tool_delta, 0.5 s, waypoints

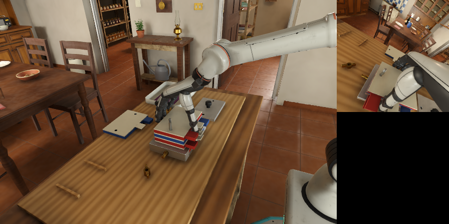R 6 452 665, -5 100 -8, -84 0 55, 136, tips 21 -14 176, 30 144 178, 6 147 178, -18 147 173, -39 142 148. Base. Camera 566, -3 52 85, 100 5 0

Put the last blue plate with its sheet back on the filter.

R505504457t501501500i500503500m500500500r500501499l499503498 B500500500
